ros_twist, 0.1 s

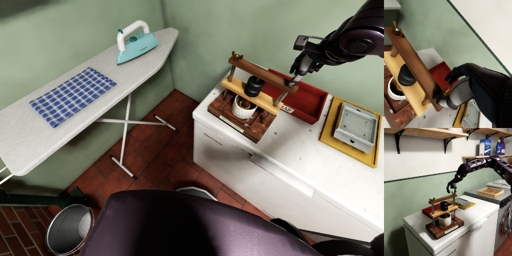R 512 -182 268, 0 0 -100, 99 -12 0, 41, tips 20 14 105, 20 68 105, 5 68 105, -8 34 55, -18 33 50. Base. Head 15 60. Camera 115 16 553, 47 13 -87, 27 -96 0

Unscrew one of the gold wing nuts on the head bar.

twist: {linear: {x: 0.031, y: -0.053, z: -0.004}, angular: {x: 0.00, y: 0.00, z: 0.00}}
gripper: {position: 0.049}
thumb: {thumb_x: -0.016, thumb_y: -0.006, thumb_z: 0.002}
index: {index_x: 0.000, index_y: 0.000, index_z: 0.000}
middle: {middle_x: 0.000, middle_y: 0.000, middle_z: 0.000}
ring: {ring_x: 0.000, ring_y: 0.000, ring_z: 0.000}
little: {little_x: 0.000, little_y: 0.000, little_z: 0.000}
cmd_vel: {linear: {x: 0.000, y: 0.000}, angular: {z: 0.00}}
head: {pan: 0.00, tilt: 0.00}
